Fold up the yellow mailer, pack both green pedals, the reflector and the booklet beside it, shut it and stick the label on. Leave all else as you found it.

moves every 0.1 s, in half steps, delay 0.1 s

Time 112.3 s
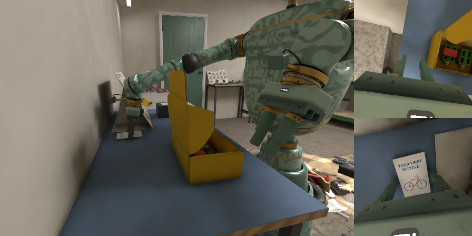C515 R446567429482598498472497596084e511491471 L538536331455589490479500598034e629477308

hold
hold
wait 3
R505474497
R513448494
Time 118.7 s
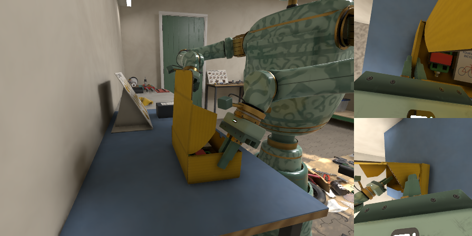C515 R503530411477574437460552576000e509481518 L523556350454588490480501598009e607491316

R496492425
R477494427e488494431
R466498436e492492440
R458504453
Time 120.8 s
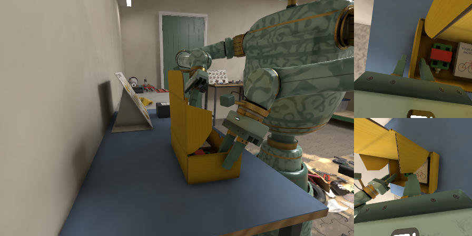C515 R511532409481576437463554576000e508482514 L527550351453588490487504599034e610488314

R456538558487494491500 L531416519482528504500
R433546531481492491500 L516432521479530503500
R421548510477490493500 L506446522478530504496
R425544500476490496500 L501456522480526505500
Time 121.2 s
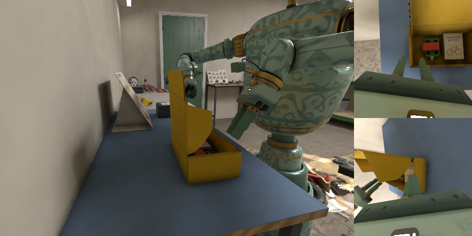C515 R499541417490568428463565566000e512485526 L531535355448584488507519598030e612482312

R431536499479492497500 L500462520482522504500
R438534495481494498500 L498464521482522504500e485478500
R449540475481496498500 L495458522480526505500
R467548452484496499500 L494454525478530506495
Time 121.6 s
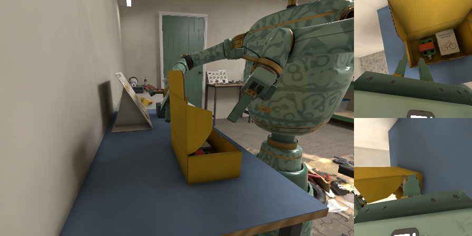C515 R485549414495557418462575554000e513491522 L530527360442581486523532592030e609477312

R496550429 L495454527477530506500
R515540427 L493454528477530506497
R516522453500500500500 L487454528477528506500
L475454531477528506500
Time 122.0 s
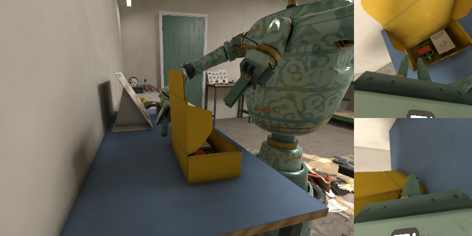C515 R485557402496554416462577551000e513501510 L528517365436576486540548578022e604473313

L457452535475526507500
L441450539472526506500
R502500499 L433450540470524507500
L429452542470524507497
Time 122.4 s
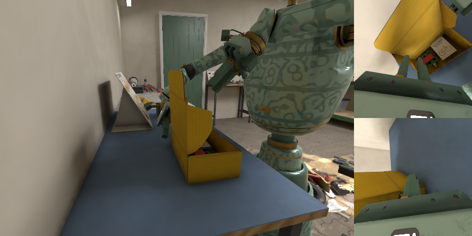C515 R486558402496554416462577551000e513501510 L517507373430569484551564557022e592468319

L429454542472524506497
L428454540472524506500
L428454540472524506500
L426454541470526507500
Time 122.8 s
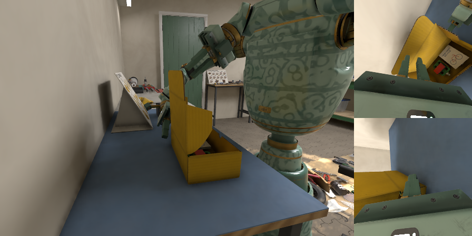C515 R486558401496554416462577551000e513501510 L501497382424563483556576533019e580463329

L429454542470526507500e458474548
L437458536475522507500
L464474521
L489492505497504503500
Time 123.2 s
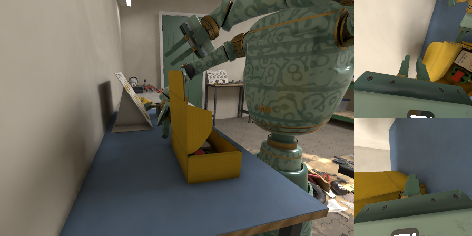C515 R486558402496554416462577551000e513501510 L489489389420558484557582511019e573459337

L502500499
hold
L501500502500500500500
L500500500
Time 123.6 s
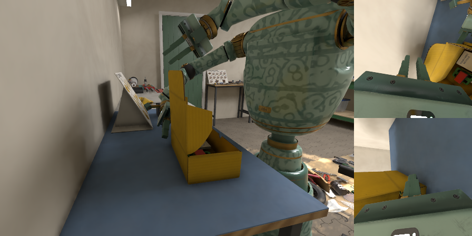C515 R486558401496554416462577551000e513501510 L489489389419557484556582511019e573459337

R508498503 L486518498
R518498505 L469544495
R516500506 L498544501500500504500
L556520512498500510500
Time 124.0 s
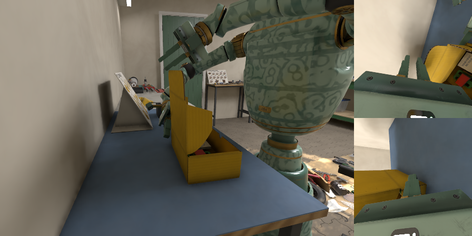C515 R488558402496554416462577551000e513499511 L486496389419556484555583511019e572464338

L596510517496500520500
L604522520495500527500
L585534518494500529503
L563544513494500529500
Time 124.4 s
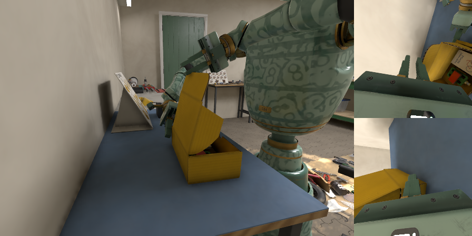C515 R488557403496554416462577551000e513500511 L504498392411542482542591508017e575467334

L542552509495500527500e502562504
L522558505496500520512e502556508
L508552503499500503500e501532506
L503544501503500479517
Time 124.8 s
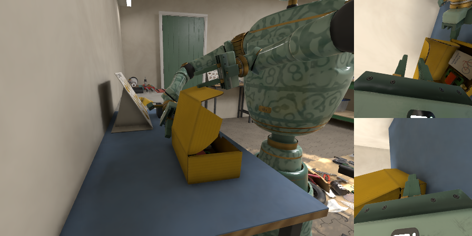C515 R488558402496554416462577551000e513500511 L512507394405526481525597505030e576479334

L493536499506500464500
L480530496508500461514
L475524494508500461500
L475518494508498461503
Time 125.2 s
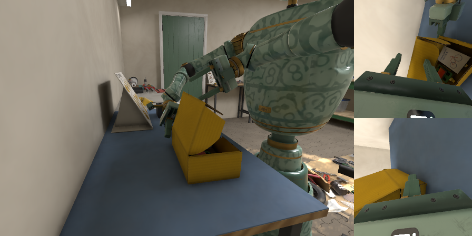C515 R488558402496554416462577551000e513500511 L510514393414548483547588509059e576477334

L481516498508500461500
L490516498508500461500
L502520499507500462500
L514528502507500462490
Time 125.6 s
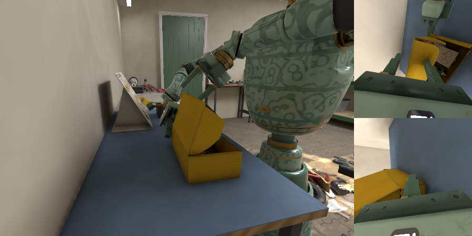C515 R488558402496554416462577551000e513500511 L507518393434574487573567514062e574470335

L520532504507500464500
L522536505506500466485
L521544503505500469500
L519546502505500473500
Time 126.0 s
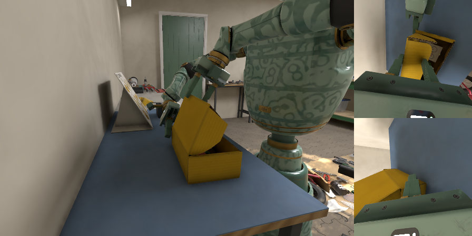C515 R488557402496554416462577551000e513500511 L511524394452587491586549517047e573469336

L519546502502500481500
L516544501502500490496
L516542501500500500500
L516542501496500511496
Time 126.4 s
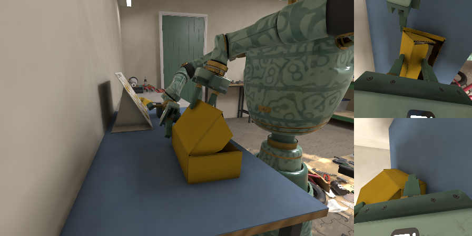C515 R488557402496554416462577551000e513500511 L515532394462592493591538518045e573472337

L513540500495500518500
L512538501495500522500
L509538500495500522500
L506536499496500520500
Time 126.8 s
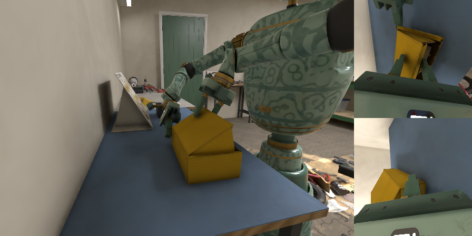C515 R488557402496554416462577551000e513500511 L517540395450586490585551517043e574479336

L503526501498500514500
hold
L500504500
hold
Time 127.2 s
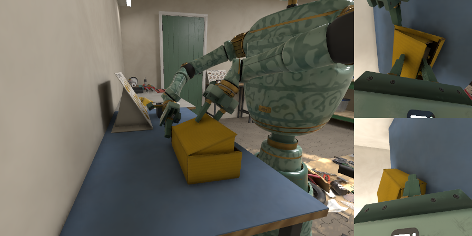C515 R488558402496554416462577551000e513500511 L518544395443582489580558516043e576484335

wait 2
L502498499501500484500
L504496498504500470503
L506494499507500464500e487464506
L506494499507500464503
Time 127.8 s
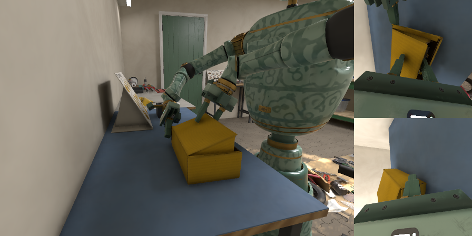C515 R488558402496554416462577551000e513500511 L519543395455589491587546517047e574479336

L506494499507500462500
L506494499507500462503
L507496501507500462500
L507500501507500464500
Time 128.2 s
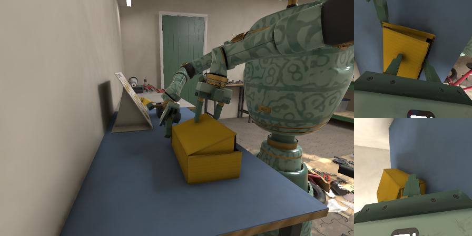C515 R488558402496554416462577551000e513500511 L520542395481598496596519519055e571475339

L508504503507500464500
L507510501507500464500
L505516502505500469500
L505520502503502474500
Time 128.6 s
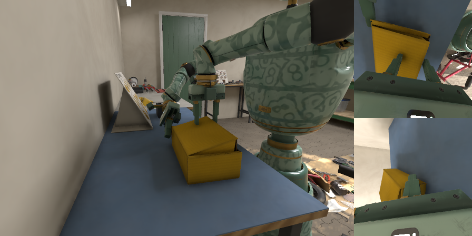C515 R488558402496554416462577551000e513499511 L521543395505600501598495519054e568475343

L503520501502502486500
L503518501
L502512499
hold
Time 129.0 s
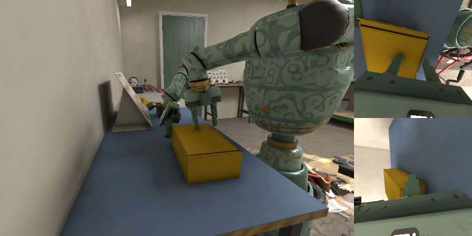C515 R488558402496554416462577551000e513499511 L522547395517599503597483518055e566478347

hold
R493476538 L502478499
R491454575500502500500 L501456497500498500500
R506444585495510494500e510448588 L494458487500486509500
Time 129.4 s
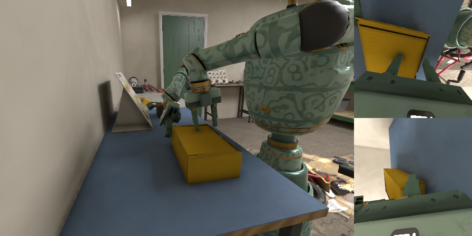C515 R488556405496554416462577551000e513499514 L522546395516599503597483518054e566477347

R528450571492520488500e506432574 L491478476499476518497
R534460550491522486500e503428554 L492490473499476518500
R536468534492516488500e517472547 L494492478500482513500
R534474531493514490500e535518552 L495494485501484511500
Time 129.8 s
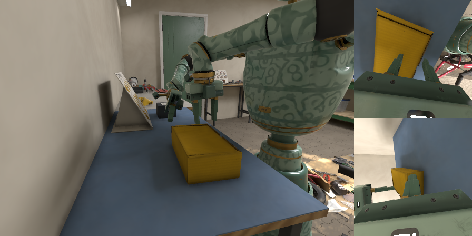C515 R492545421489550414474582551000e516485532 L520539391505600505594494533051e570473340

R533476533495514489500e545534554 L494494487501484511500
R537466542491520486500e558532563 L493492479499480516500
R544458557490526483500 L490490469498474521496
R535460576489530485500 L489488467500470524500
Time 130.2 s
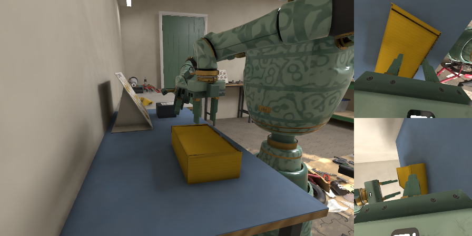C515 R498540427484548414486585550000e524491541 L519538388497600504590501543051e573472336

R518470591488528488500 L489488467500468524500
R504484580490520492500 L490492474500474520500
R496494557491512495500 L493496481500482513500
R491498542494508496500 L495498485500486509500
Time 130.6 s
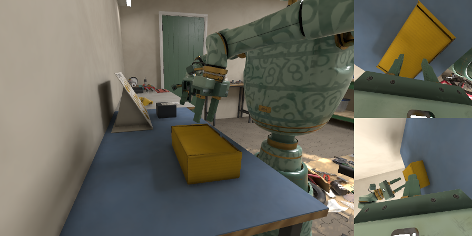C515 R503534444471544415503589545000e538487557 L516536381479598502578515561047e579471330

R490500540495506498500 L497496488500488509497
R490500540495506498500 L497496488500490509497
R493500538497506497510 L497496488500490509500
R496500535497506497500 L498498490499490507500
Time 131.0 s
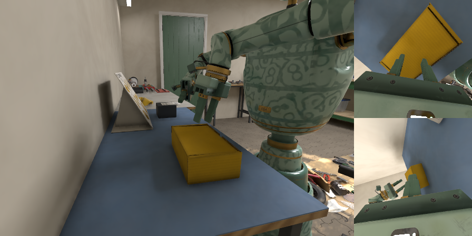C515 R501533453468541414507591541000e544482561 L515535378473596500570520568044e581471328

R499500531497506499500 L498498490501490506500
R499502531497506499500 L496498491501490506500
R499500531497506499500 L498496490501492506500
R497500532497506499500 L498498492499492507500
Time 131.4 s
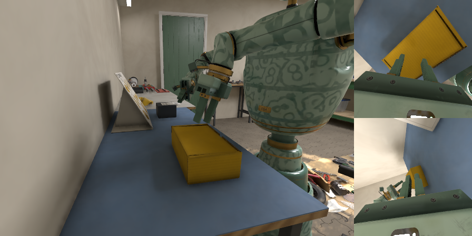C515 R500533460465540415510592539010e549480565 L514535376468595498564524573044e582471327

R499500531497506499500 L498498492499492507500
R500498538497506497511 L498498490499488507497
R504498562494510496500e563498522 L493496481502480510500
R510498588491514495516e599504529 L492496473503474512497
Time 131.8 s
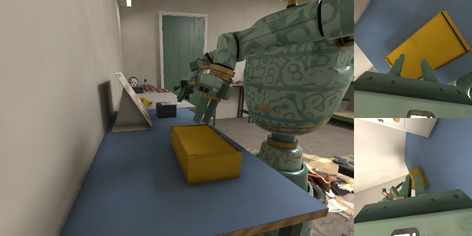C515 R500533468462538416513593535021e559479569 L514535374463593494556527578041e584471325

R517498604489518496500e625516523 L489496467509468509500
R525500607489520494500e641532510 L488496464513464505497
R531502605488520492500e646536496 L487498462516464501500
R535502605487522491500e639534482 L489500463515464500496
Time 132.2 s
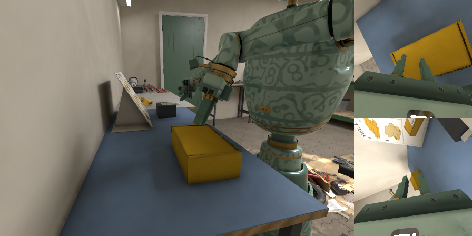C515 R503533487454534418520594528026e580482572 L511534367459591492537525590036e586472324

R531500605488522492500e616524475 L490500465515464500500
R523502606488520492500e593522472 L489504463516464501497
R513512604488520492500e567524473 L488504464516464501500
R507528596488520492500e539524480 L488504466515464500493
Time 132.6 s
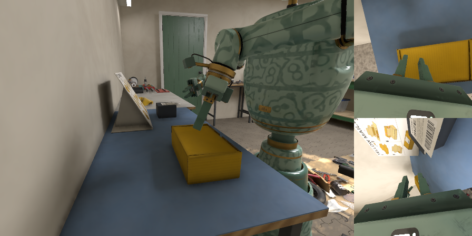C515 R510534513442530424530594515026e608488566 L509535359462592492508512599029e588473322

R501560564491514495500e508542483 L488502466515464500500
R496586529 L490504465513464500500
R496566506 L494502477510476502500
R498526501 L498500492
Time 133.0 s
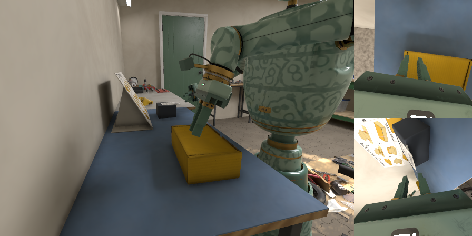C515 R510547524437528428534594507026e608497563 L506536351464593492483502598022e589474321

R502504499
hold
R497500497500500500500 L500500500
R467500487
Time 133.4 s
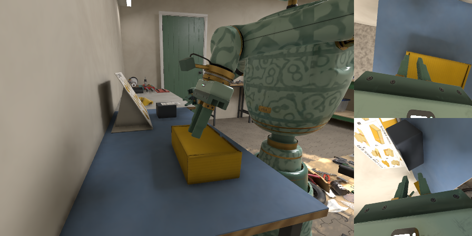C515 R510548524437528428534594508026e608497563 L506535351463593493481500598022e590474321

R438502476
R440502479
R461500487500500500500
R485498496
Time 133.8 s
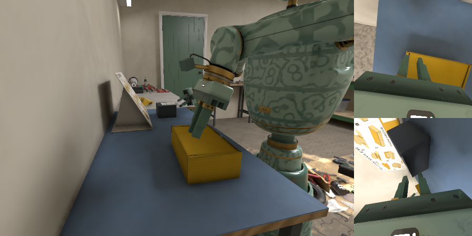C515 R500549520437528427533594507026e599500564 L506536351463593493481500598022e590474321

hold
R500498500
R500498500500500500474
hold
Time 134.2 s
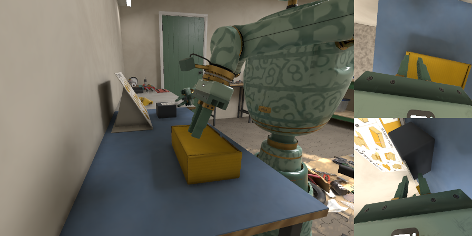C515 R498549520437528427533594507026e597500565 L506536351463593493481500598022e590474321

hold
hold
hold
hold
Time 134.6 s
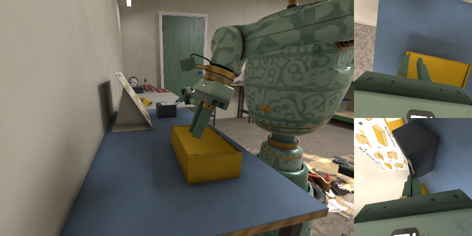C515 R498547520437526427531595507001e597501564 L507536351463593493481500598022e590474321

R503502501
R504484500
R509446500
R512410497e521442517
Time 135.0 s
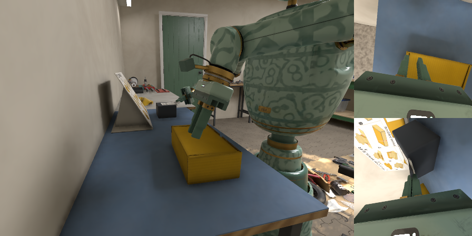C515 R498546520437527427532594507000e598499565 L506536351463593493481500598022e590474321

R507410472e510440517
R496434440e484448518
R486464412498500501500e461470516
R483484396e440486513
